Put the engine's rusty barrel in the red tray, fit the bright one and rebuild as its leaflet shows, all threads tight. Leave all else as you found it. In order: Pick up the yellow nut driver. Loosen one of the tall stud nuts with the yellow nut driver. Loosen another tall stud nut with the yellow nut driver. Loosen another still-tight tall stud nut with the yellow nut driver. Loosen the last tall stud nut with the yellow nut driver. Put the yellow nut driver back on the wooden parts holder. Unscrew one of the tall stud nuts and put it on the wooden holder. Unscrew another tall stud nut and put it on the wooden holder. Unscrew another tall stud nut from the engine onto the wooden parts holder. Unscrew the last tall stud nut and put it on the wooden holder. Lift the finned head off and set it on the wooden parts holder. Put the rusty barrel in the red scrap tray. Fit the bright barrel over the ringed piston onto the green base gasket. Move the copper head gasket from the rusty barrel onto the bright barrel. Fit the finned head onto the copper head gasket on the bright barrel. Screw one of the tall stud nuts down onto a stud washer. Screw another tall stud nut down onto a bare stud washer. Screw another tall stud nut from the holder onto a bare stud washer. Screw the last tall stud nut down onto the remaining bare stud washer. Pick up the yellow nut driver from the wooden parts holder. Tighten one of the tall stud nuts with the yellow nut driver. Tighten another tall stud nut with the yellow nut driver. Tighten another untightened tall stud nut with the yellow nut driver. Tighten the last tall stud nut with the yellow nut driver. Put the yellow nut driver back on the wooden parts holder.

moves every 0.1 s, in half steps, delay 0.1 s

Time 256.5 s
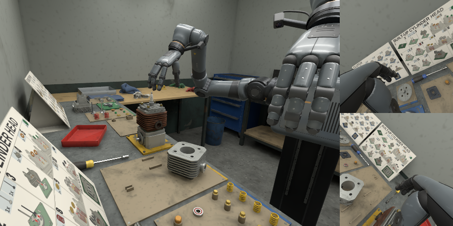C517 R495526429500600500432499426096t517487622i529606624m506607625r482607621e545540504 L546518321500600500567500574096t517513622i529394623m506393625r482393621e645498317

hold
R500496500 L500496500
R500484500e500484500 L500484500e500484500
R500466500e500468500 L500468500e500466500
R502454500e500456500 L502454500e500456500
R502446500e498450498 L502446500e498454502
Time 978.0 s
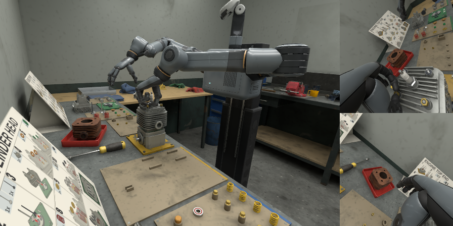C517 R436535496502600501417502444096t517479618i530613620m506614621r481614617e491481594 L476549428500600499595499469000t517464607i525444609m506456564r487459557e584500392

L496500500502592500500
L496500502502594500500
L498500502502570500500e450510524
L498500502502532500500
hold
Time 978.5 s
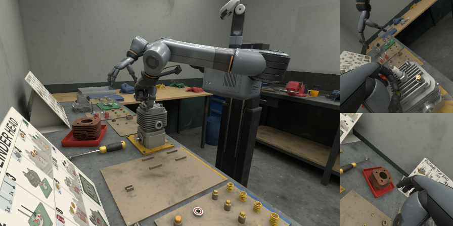C517 R436535496501600501417502444096t517479618i530613620m506614621r481614617e491481594 L475549429500600500549500413000t517465607i525444609m506455564r487458557e573504397

hold
L500500500500496500500t502494497i500507496m500499499r500499500
L500500500500486500500t501497499i500503499m500500499
L500500498498452498500t500501500i500499500m500501500r500501500
L500502496498420498500m500501501r500501500
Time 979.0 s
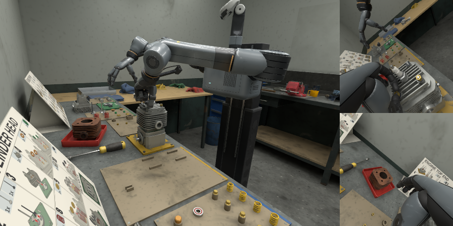C517 R436535496502600501417502444096t517479618i530613620m506614621r481614617e491481594 L475549429500600500557500418000t517465607i525444609m506455563r486457557e574504396

L504500496500408500500t500502500i500498500
L506500498500410502500t500502500i500498500
L504500500500410502500t500504500i500496500e527500490
L502500500500408500500t500502500
L502502500500404500500i500496500m500500501r500500501
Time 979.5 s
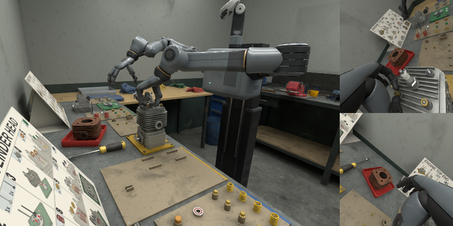C517 R436535496501600501417502444096t517479618i530613620m506614621r481614617e491481594 L476549428501600500600499496005t517469607i525439609m506456564r487458557e584500392

L504502500500402502500i500498500m500500505r500501505
L504500502500402502500m500500506r500501505
L502500502500402500500m500500506r500501506
L502500502498430498500m500500506r500500505
L500500502498470498500t501501501r500500504
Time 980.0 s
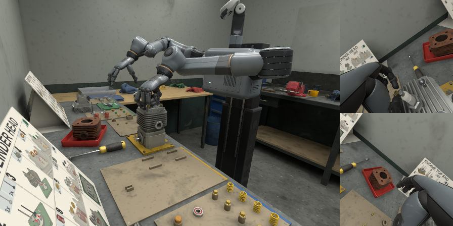C517 R436535496502600501417502444096t517479618i530613620m506614621r481614617e491481594 L477549428499600501570500572006t517469607i525437609m506456572r487460564e573502397

hold
Lm500500501
Lr500500501
hold
L500500500t500496500i500504500
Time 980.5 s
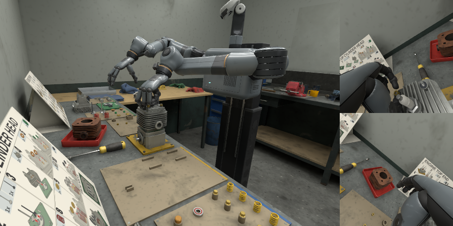C517 R436535496502600501417502444096t517479618i530613620m506614621r481614617e491481594 L477549428500600500568500574007t517470608i525437609m506456575r487460567e572502397

Lt500495500i500505500
Li500505500
Lt500497500i500505500
Lt500502499i500501499
Lt501498497i500504497m500500499r500500499
Lt501494496i500507495m500500497r500500497
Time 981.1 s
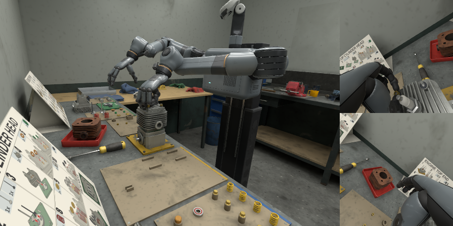C517 R436535496502600501417502444096t517479618i530613620m506614621r481614617e491481594 L477549428500600500568500574001t518467607i525443609m506456574r487460567e572502397

L502498500500502498500t501491496i499509495
L502498500t501493497m500500497r500500497
L502498500500504500500t501492497i499509495m500500497r500500497
L502498500500516502500i499509496m500500497r500500497
L500500500500552502500t501495499i499507497m500500497r500500497e537496483
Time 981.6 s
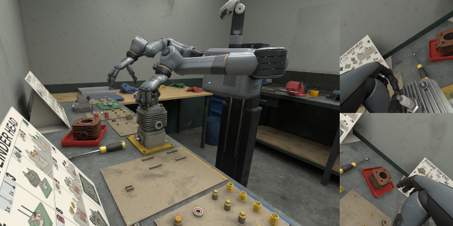C517 R436536496502600501417502444096t517479618i530613620m506614621r481614617e491481594 L477549428500600500572500569000t517465606i525444608m506456569r487460562e574502397

L500500498500584500500t501494498i499508496m500500497r500500497
L500500498500596500500t502493497i499508495m500500497
L498500500500598500500t502492496i499509494m500500497r500499498e541492485
L498500500500594500500m500500497r500499498
L498500500500590502500m500499498
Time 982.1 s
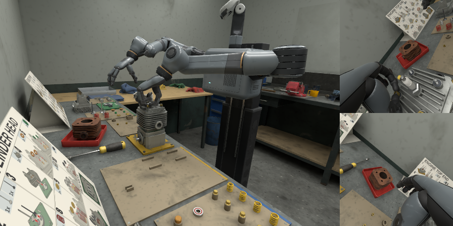C517 R436535496501600501417502444096t517479618i530613620m506614621r481614617e491481594 L476549428501600499600499492000t517465607i525444609m506456565r487459558e584500392

L498500500502590502500r500499499
L498500500502590500500
L498500500500592500500
L498500502500594500500
L498498502502566500500
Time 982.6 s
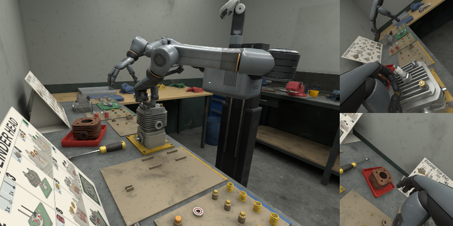C517 R436535496501600501417502444096t517479618i530613620m506614621r481614617e491481594 L475549429500600499567499426000t517464607i525444609m506455564r487458557e579503394

L500498500502528500500
hold
hold
L500500500500496500500t502493497i499508495
L500500498500486500500t501497499i500503498
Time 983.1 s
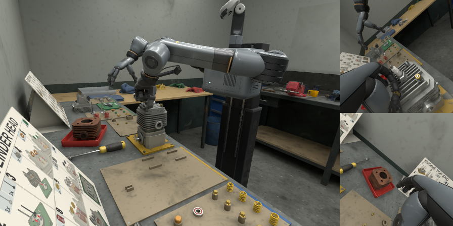C517 R436535496502600501417502444096t517479618i530613620m506614621r481614617e491481594 L475549429500600500550500413000t517465607i525444609m506455564r487458557e573505397

L500500496500454500500t500501500i500499500
L502500496498420500500i500499500e554474473
L504500498500408500500t500502500i500498500
L506498498500410500500t500503500i500498500
L504502500500408500500t500504500i500497500e521500492
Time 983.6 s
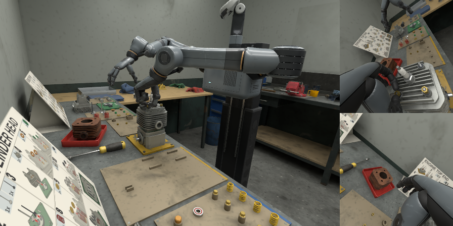C517 R436535496502600501417502444096t517479618i530613620m506614621r481614617e491480594 L476549428501600499590499456002t517466607i525442609m506455564r487458557e582501393

L502502500500404502500t500502500i500497500
L504502500500402502500m500500501
L504498500500402500500i500498500m500501505r500501505
L502498502500402500500t500501501m500500506
L502500504498404500500m500500506r500501505
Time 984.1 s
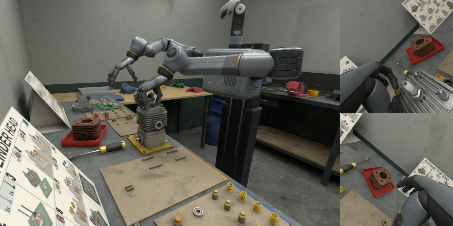C517 R436535496501600501417502444096t517479618i530613620m506614621r481614617e491481594 L477549428500600501586500551006t517469607i525438609m506456568r487459561e578502394

L502500504498434500500m500500506r500501505
L500500500498472498500t501500500m500501505r500501505
L502500498
hold
hold
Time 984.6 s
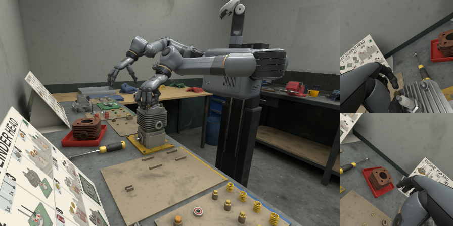C517 R436535496502600501417502444096t517479618i530613620m506614621r481614617e491481594 L477549428500600500567500574006t517470607i525437609m506457574r487460567e572503397

hold
Lt500496500i500505500
Lt500495500
L500500500i500505500
Lt500497500i500505500
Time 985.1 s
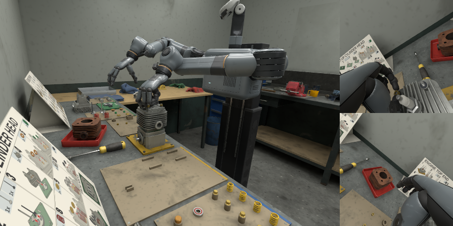C517 R436535496502600501417502444096t517479618i530613620m506614621r481614617e491481594 L477549428500600500567500574000t517466607i525442609m506457574r487460567e572503397

Lt500501500i500502499
L500500502500502500500t501497498i500505497m500500498r500500498
Lt501493496i499508495m500500497r500500497
L502500500500502500500i499507496m500500497
L502500500500504500500t501496498i500506497m500500497r500500497
L502500500500510500500t501496498i499506496m500500497r500500497
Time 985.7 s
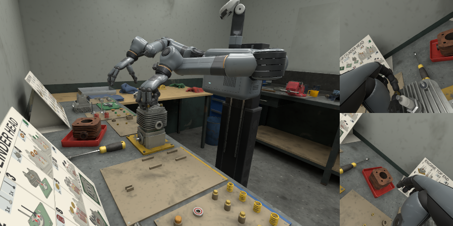C517 R436535496502600501417502444096t517479618i530613620m506614621r481614617e491481594 L477549428500600500568500573000t517465606i525444609m506457572r487460564e572503397

L500500500500544500500t501495498m500500497r500500497e533496481
L498500500502580500500i499507496m500500497r500500497
L500500500502596500500t502494497i499507496m500500497r500500497
Re500500498 L500500500500598502500t502492497i499509495m500500497e547494482
L498500500500596502500m500500497r500499498
